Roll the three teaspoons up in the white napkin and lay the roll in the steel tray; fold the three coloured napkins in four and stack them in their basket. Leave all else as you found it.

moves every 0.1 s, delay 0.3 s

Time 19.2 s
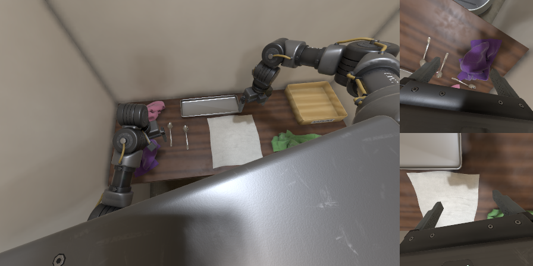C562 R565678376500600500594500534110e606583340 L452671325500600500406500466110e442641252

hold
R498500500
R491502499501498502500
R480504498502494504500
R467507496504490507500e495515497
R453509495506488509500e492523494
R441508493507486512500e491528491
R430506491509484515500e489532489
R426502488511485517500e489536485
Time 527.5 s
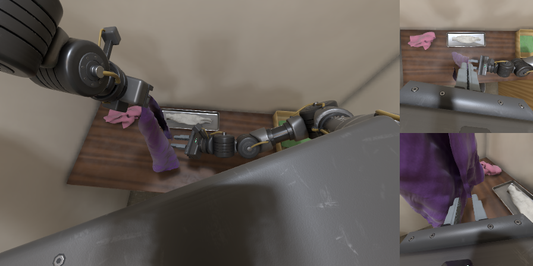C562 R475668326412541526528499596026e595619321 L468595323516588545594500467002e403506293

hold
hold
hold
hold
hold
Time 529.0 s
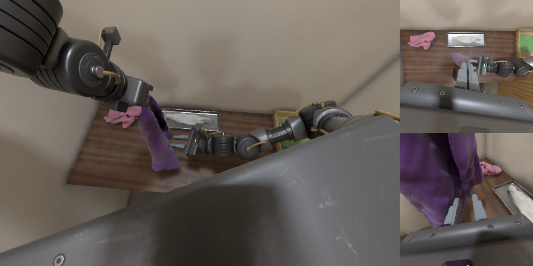C562 R475668326412541526528499596026e595619321 L468595323516588545594500467002e403506293

R500500500500499500493
R498500501500497500500
R497500501500494500500
R496500501500492500495
R496500502499492500500
R496500502499492500500
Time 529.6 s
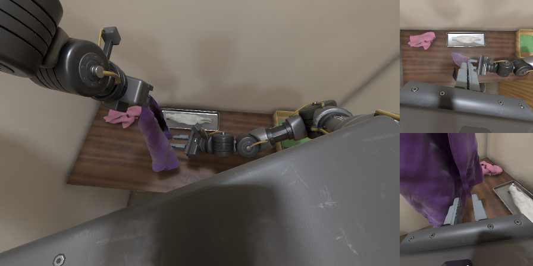C562 R475668326412541524526500597019e594617323 L468595323516588545594500467002e403506293

R497500501500492500500
R498499500
hold
hold
hold
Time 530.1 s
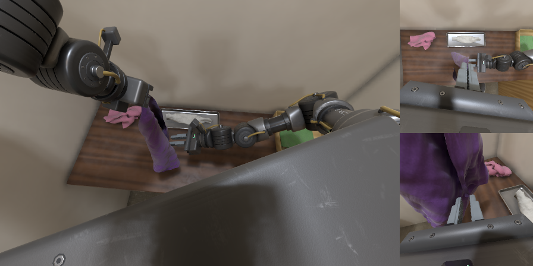C562 R473668327409540511512500599017e593613328 L468595323516588545594500467002e403506293

hold
hold
hold
R499500501
hold
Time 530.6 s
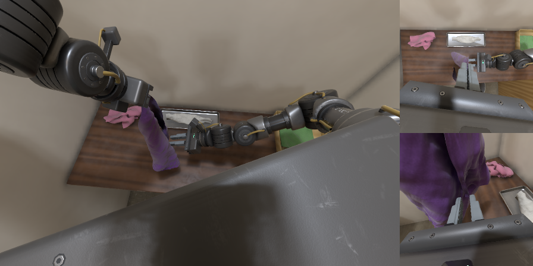C562 R473668327409541511512500599017e593613328 L468595323516588545594500467002e403506293

hold
hold
hold
hold
hold
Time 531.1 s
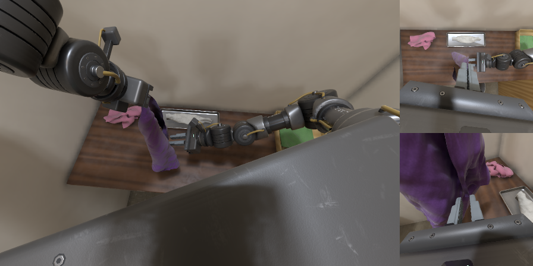C562 R473668327409541511512500599017e593613328 L468595323516588545594500467002e403506293

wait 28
R501500501499502499521
R503500502499505499500
R502500502
hold
hold
hold
hold
hold
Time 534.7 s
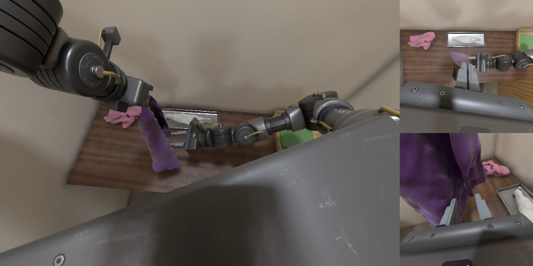C562 R473668328410541514516501599038e593614327 L468595323516588545594500467002e403506293

hold
hold
hold
hold
hold
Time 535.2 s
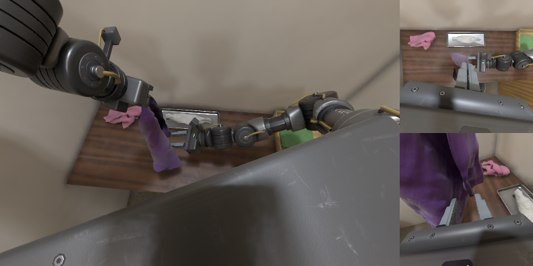C562 R473668328410541514516501599038e593614327 L468595323516588545594500467002e403506293

hold
R503499499
R505498498501501500500
R508497497
R510496497500502500500
R512495497500502501500
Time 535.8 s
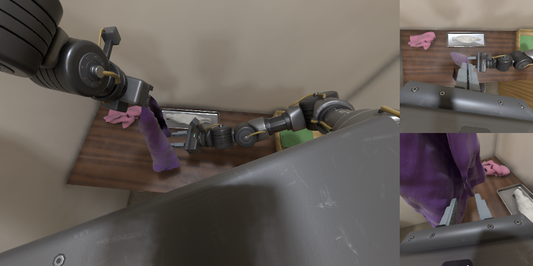C562 R475667327410541515517500599038e595614326 L468595323516588545594500467002e403506293

R512495497500502501500e510497497
R511495497
R511496497501502500500
R509497497
R507497497
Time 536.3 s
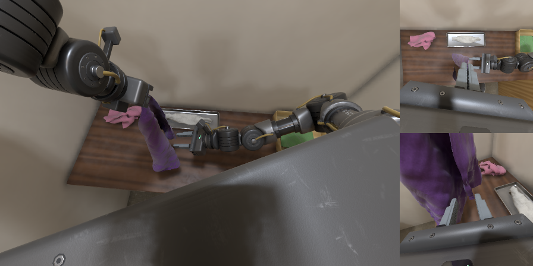C562 R480665326410541518519500598038e600613325 L468595323516588545594500467002e402506293

hold
hold
hold
hold
hold
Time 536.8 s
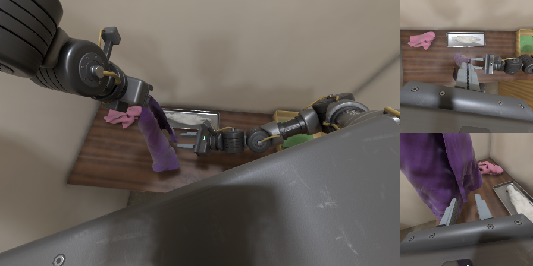C562 R483664325411541519521499598038e603612324 L468595323516588545594500467002e402506293

hold
hold
hold
hold
hold
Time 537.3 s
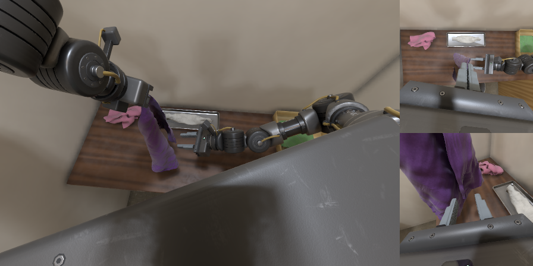C562 R483664325411541519521499598038e603612323 L468595323516588545594500467002e403506293

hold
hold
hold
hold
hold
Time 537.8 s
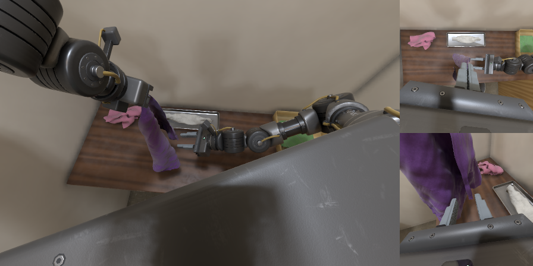C562 R483664325411541519521499598038e603612323 L468595323516588545594500467002e403506293

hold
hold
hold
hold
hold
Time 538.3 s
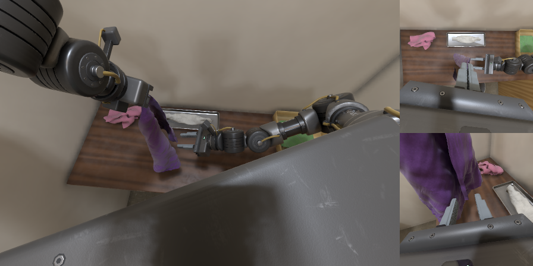C562 R483664325411541519521499598038e603612323 L468595323516588545594500467002e403506293

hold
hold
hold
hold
R498501500
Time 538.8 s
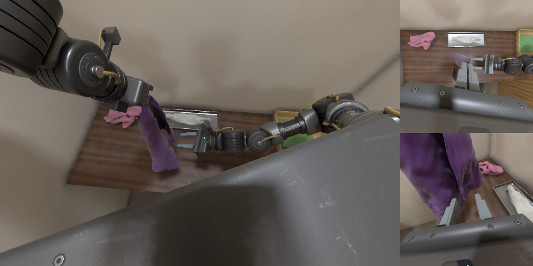C562 R483664325411541519521499598038e603612323 L468595323516588545594500467002e403506293

R496502500
R493504501
R491505501
R490505501
R490505501
R490505502
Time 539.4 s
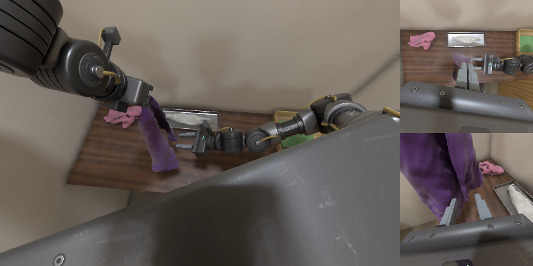C562 R481665326411541519521499598038e600614324 L468595323516588545594500467002e403506293

R490504501
R492504501
R495503501
R497502500
hold
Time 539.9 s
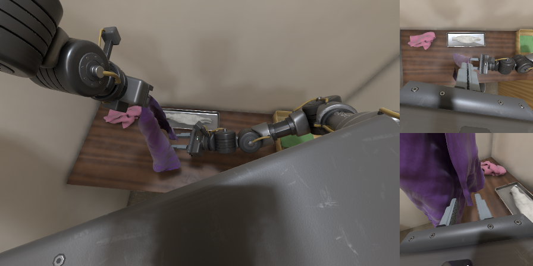C562 R476668326411540519521499598038e595616324 L468595323516588545594500467002e403506293

hold
hold
hold
hold
hold
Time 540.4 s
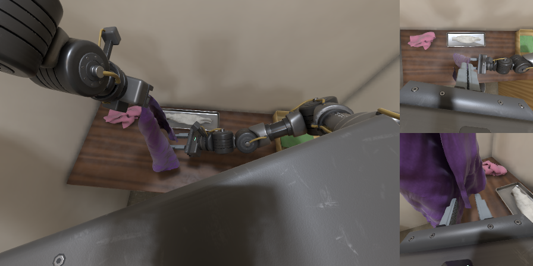C562 R475668326411540519521499598038e595617324 L468595323516588545594500467002e403506293

hold
R500499500500501500493
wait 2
R500500499500500500493
hold
R500500500500499500493
